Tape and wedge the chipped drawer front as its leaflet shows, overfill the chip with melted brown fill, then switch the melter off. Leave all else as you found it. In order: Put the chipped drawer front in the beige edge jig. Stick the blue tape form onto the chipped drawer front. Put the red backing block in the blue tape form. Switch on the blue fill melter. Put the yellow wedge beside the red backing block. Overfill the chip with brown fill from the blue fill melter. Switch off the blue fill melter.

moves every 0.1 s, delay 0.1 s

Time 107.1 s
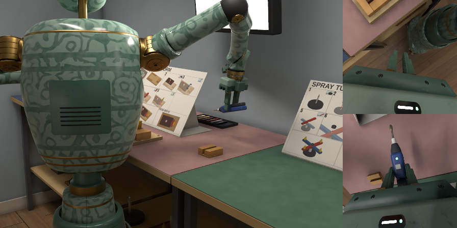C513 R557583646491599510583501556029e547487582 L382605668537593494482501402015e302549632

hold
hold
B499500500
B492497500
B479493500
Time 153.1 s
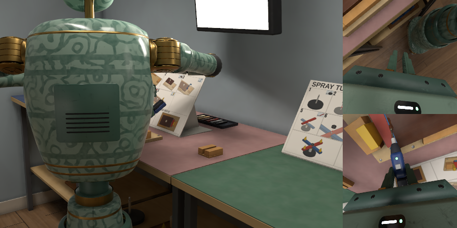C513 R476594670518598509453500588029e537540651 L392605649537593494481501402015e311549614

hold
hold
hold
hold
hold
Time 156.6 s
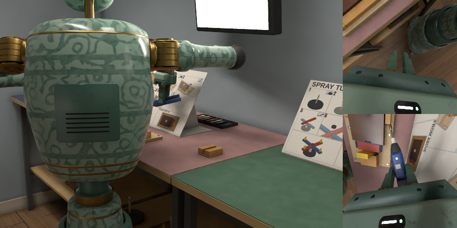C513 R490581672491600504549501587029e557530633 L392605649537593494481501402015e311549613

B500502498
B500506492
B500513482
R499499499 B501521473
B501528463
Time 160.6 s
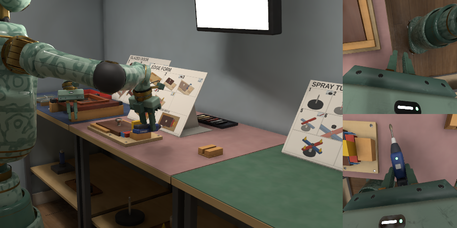C513 R481596615518596522578500437029e455536532 L390605686513593465405501468015e319549738

R532526500505526493500
R519527500503517495500
R507526500
R500521500
R498516500
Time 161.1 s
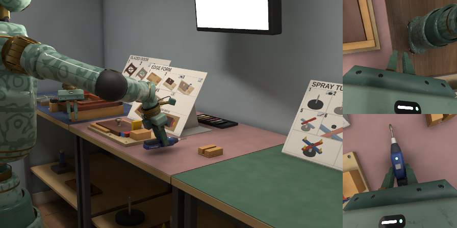C513 R492609616531593521555500416029e455542536 L390605686513593465405501468015e319549738

R499511499
R499507499
R499503500
hold
hold
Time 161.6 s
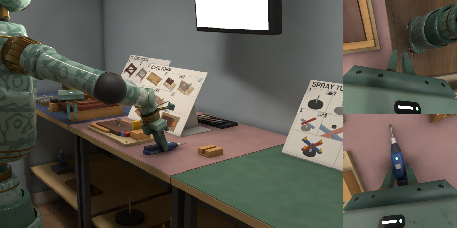C513 R492613616533592522555500416029e455544536 L389605686513593465405501468015e319549738

R499503500499500501529
hold
R500502500500500501500
R499499500
hold
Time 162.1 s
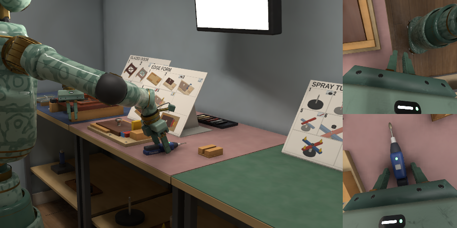C513 R492615616532592521555500416058e455545537 L390605686513593465405501468015e319549738

hold
hold
hold
R497492498
R494484496
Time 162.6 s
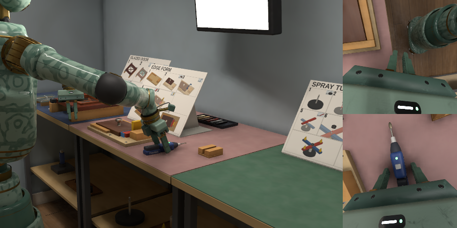C513 R492614616532592521555500416058e455544536 L390605686513593465405501468015e319549738

R493477494
R493475494499500501500
R498473498497500504500
R503472504496501506460
R507476506495501507460
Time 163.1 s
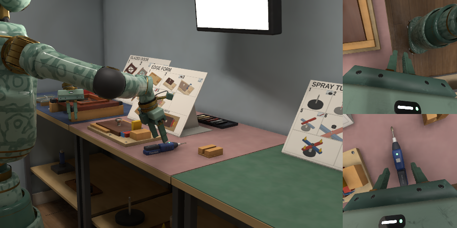C513 R490602614529594519555500416058e454540533 L390605686513593465405501468015e319549738

R507482505495500507460e509490516
R504490503497500505481
hold
R500499499500500500500
R500499500
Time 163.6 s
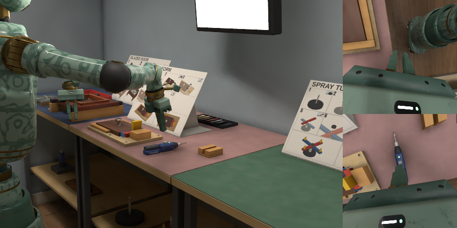C513 R492595615521597514554500416000e457536539 L390605686513593465405501468015e319549738

hold
hold
hold
R503507501
R506514503
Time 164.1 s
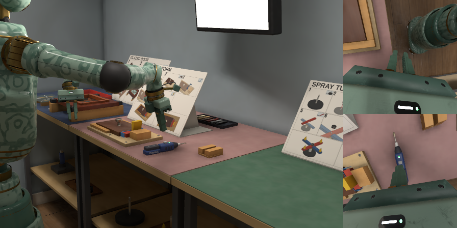C513 R492596616522597514554500416000e457536539 L390605686513593465405501468015e319549738

R508519505500499500500
R509519505
R506516504
R503512502
R501509501
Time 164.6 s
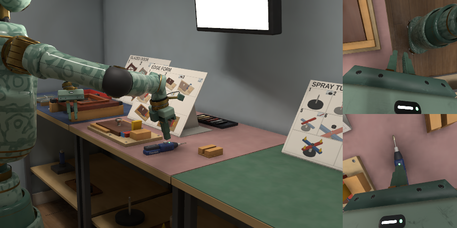C513 R496605618521597514555500417000e458540543 L390605686513593465405501468015e319549738

R500508499
R497506497
R494505496
R492505494
R492505495
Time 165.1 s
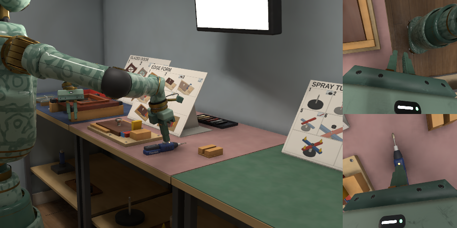C513 R495606617522596515555500416000e458541542 L389605686513593465405501468015e319549738

R494505496
hold
hold
hold
R498497499 L499490499500500500540
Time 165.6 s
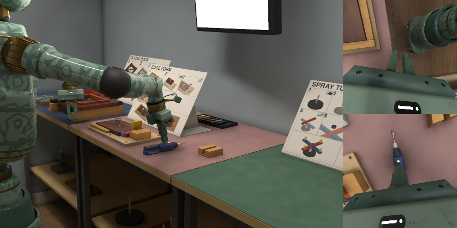C513 R494606616522596515555500416000e457541541 L389605686513593465405501468015e319549738

R498488499499499501540 L498480498500500500540
R499478499500500500540 L498473498500500500540
R497472497500500500540 L497471498500500500540
R489468494500500500540 L496470498500500500540
R481464490500500500540 L497470498500500500523
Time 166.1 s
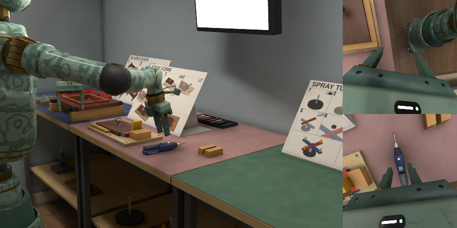C513 R492597615522597514555500417054e457538539 L389594685513593465405501468097e319544740

R473463488500500500540 L497473497
R469466488500501500500 L497477498
R473473490 L498486499
R481480493
R491490497
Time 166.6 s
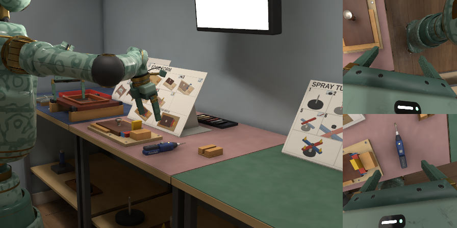C513 R480581610523596515555500416109e454531530 L387583684513593465405501468109e319537741

R497496499
hold
hold
hold
hold
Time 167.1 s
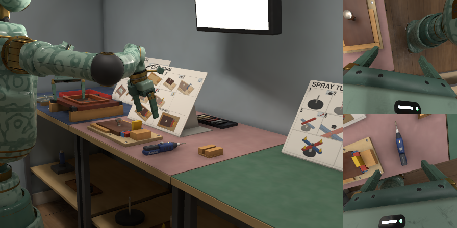C513 R478579609522596514555500416109e454530529 L388583684513593464405501468109e319537741

hold
hold
hold
hold
hold
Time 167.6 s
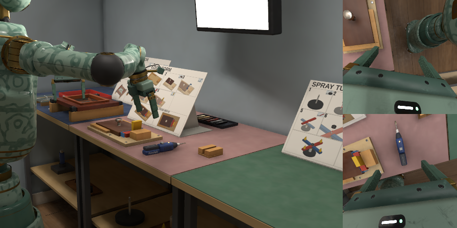C513 R478579609522596514555500416109e454530530 L388583684513593464405501468109e319537741

hold
hold
hold
hold
hold
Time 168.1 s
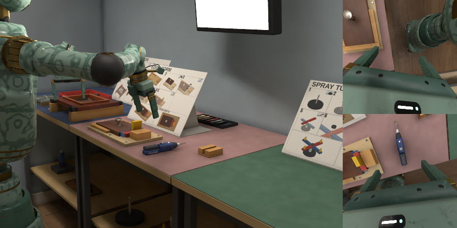C513 R478579609522596514555500416109e454530530 L388583684513593464405501468109e319537741

hold
hold
hold
hold
hold
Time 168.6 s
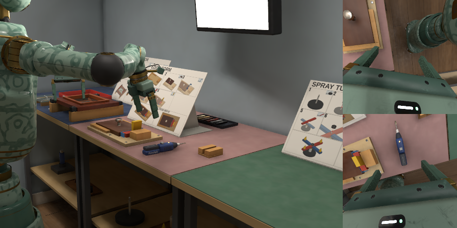C513 R478579609522596514555500416109e454530530 L388583684513593464405501468109e319537741

done
